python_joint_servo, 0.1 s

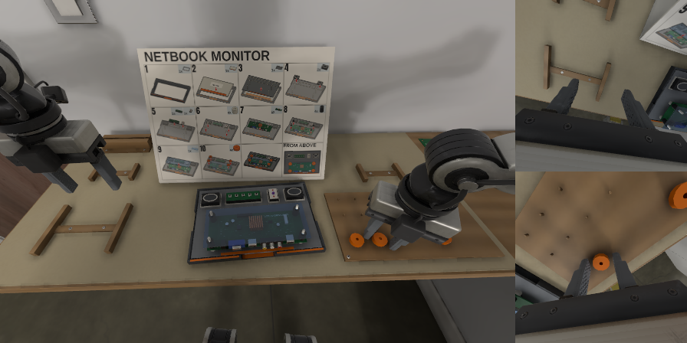R joints 108 62 -123 134 -95 72 -85, 312 -225 876, 0 0 -100, -41 -91 0, 37. L joints 127 79 -122 124 -82 89 52, 338 326 964, 0 0 -100, 15 -99 0, 70. Torso joints 382. Base. Head 4 47. Camera 119 5 1255, 68 4 -73, 7 -100 0
right.servo_j([1.893, 1.076, -2.148, 2.335, -1.665, 1.252, -1.484])
right.gripper.move(0.037)
left.servo_j([2.214, 1.371, -2.135, 2.172, -1.434, 1.562, 0.914])
left.gripper.move(0.070)
torso.move(0.382)
base.move(0.000, 0.000, 0.000)
head.move(0.066, 0.821)

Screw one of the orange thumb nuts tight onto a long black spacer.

right.gripper.move(0.018)
